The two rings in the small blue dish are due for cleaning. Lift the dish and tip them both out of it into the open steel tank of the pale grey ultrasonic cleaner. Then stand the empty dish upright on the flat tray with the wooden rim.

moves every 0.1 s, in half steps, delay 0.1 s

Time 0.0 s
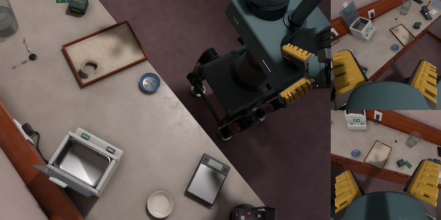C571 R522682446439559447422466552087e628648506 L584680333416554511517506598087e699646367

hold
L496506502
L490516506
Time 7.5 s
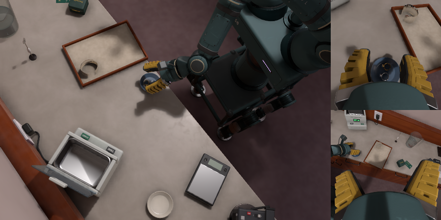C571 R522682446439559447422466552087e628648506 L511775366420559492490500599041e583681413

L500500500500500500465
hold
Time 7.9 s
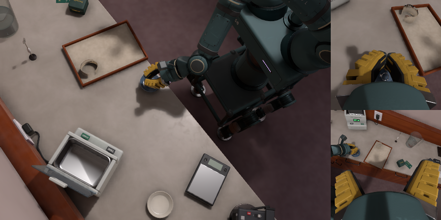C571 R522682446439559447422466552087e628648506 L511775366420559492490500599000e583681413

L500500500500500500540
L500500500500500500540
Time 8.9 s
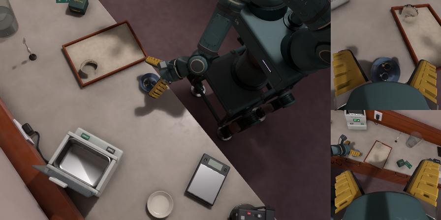C571 R522682446439559447422466552087e628648506 L511775366420559492490500599087e583681413

L500504502
L502512502
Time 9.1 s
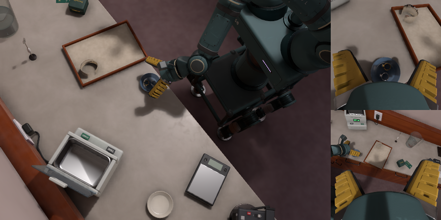C571 R522682446439559447422466552087e628648506 L511775366420559492490500599087e583681413

L504524506
L508534508
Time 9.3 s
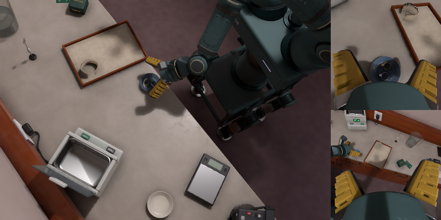C571 R522682446439559447422466552087e628648506 L511776367420559492490500599087e583682413

L508542508
L508542508
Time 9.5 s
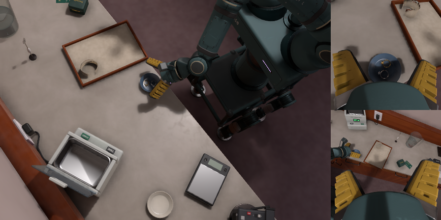C571 R522682446439559447422466552087e628648506 L512780368420560492490500599087e582684415

L504536506
L502528504500500500460
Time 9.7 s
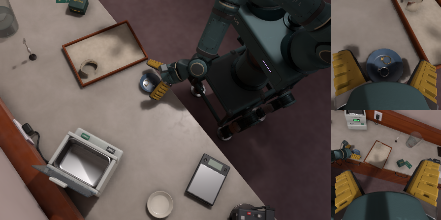C571 R521682446439559447422466552087e628648506 L513785369420559492490500599087e580688416

L502518502500500500460e494522510
L500512500500500500460e498516514
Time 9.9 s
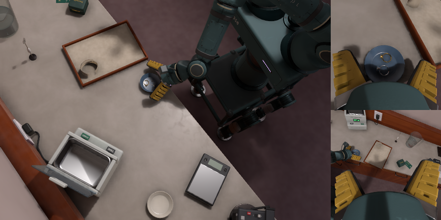C571 R521682446439559447422466552087e628648506 L513787369420559492490500599087e579691416

Le500510508
L500502500500500500460
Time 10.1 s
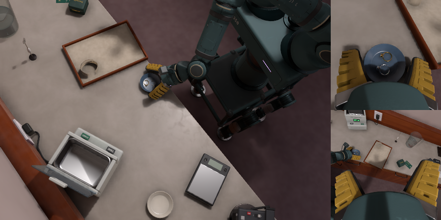C571 R522682446439559447422466552087e628648506 L513788369420559492490500600068e579693418

L500502500500500500490
L500502500500500500490
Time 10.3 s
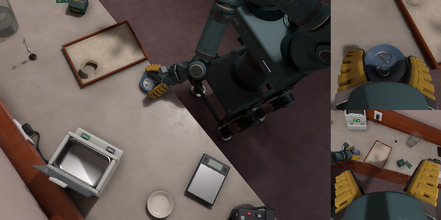C571 R522682446439559447422466552087e628648506 L513788369420559492490500600066e579693418

L500502500500500500490
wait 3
L500496500
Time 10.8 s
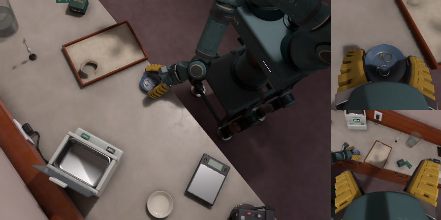C571 R522682446439559447422466552087e628648506 L513788369420559492490500600066e579693418

L500490500
L498474498
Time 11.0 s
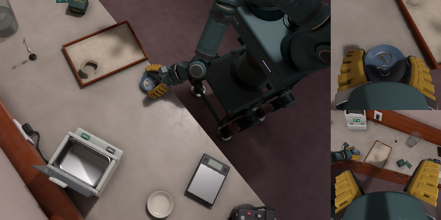C571 R521682446439559447422466552087e628648506 L513788369420559492490500599066e579693418

L496460494
L494450490
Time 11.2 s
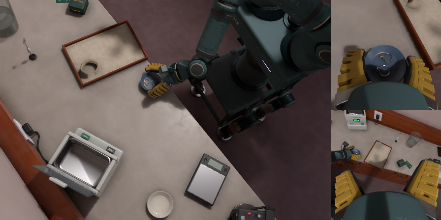C571 R521682446439559447421466552087e628648506 L513785369420559492490500600066e580691418

L494450488
L494460490
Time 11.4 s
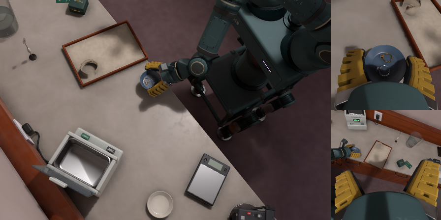C571 R521682446439559447422466552087e628648506 L512780367420559492490500600066e581686416

L496474496
L498488498
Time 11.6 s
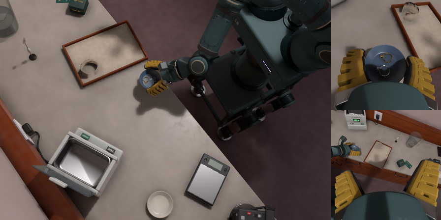C571 R522682446439559447422466552087e628648506 L511776367420559492490500600066e583682414

hold
hold
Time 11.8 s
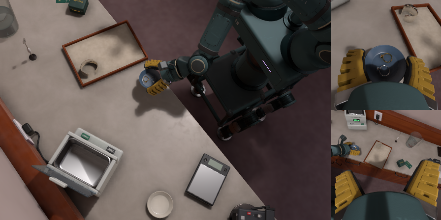C571 R521682446439559447422466552087e628648506 L511775366420559492490500600066e583681414

L500500500
L498498500
L494492492
L490482482500498500500e500492488
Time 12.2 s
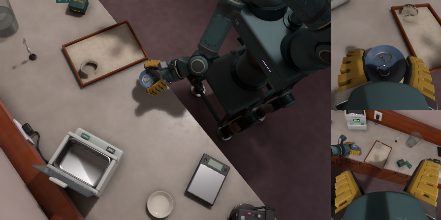C571 R521682446439559447422466552087e628648506 L511775366420559492490500600066e583681414

L480468466500496500500e500482474
L468456452500494500500e502474458
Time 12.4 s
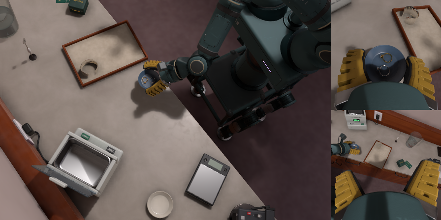C571 R521682446439559447422466552087e628648506 L510773365420559492489500599066e583680412

L457448436500492500500e502472442
L451444424500488500500e501472434
